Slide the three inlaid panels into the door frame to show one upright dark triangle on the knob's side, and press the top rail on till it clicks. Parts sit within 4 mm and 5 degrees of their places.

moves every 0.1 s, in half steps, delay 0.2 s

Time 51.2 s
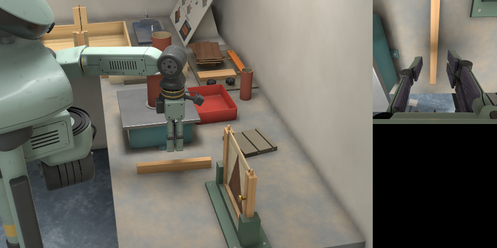C532 R489700546500600500517500402045e400650557

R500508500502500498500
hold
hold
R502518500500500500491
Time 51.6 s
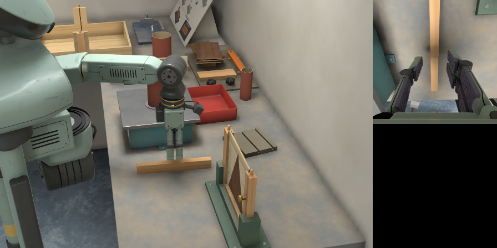C532 R489707546500600500515500401045e400653557

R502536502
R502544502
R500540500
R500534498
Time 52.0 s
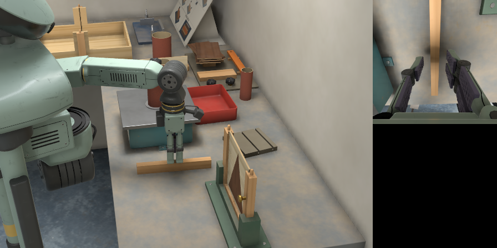C532 R489712546500600500515500401038e400655558

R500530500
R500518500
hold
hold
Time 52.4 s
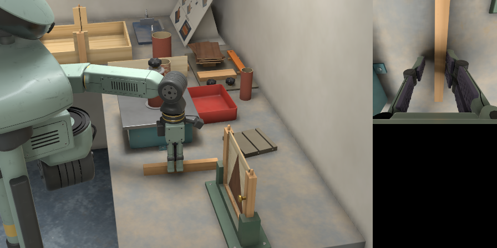C532 R489719546500600500515500401036e400659558

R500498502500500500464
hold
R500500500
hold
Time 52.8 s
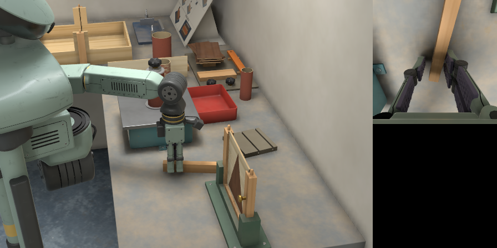C532 R489719546500600500514500401032e400659558

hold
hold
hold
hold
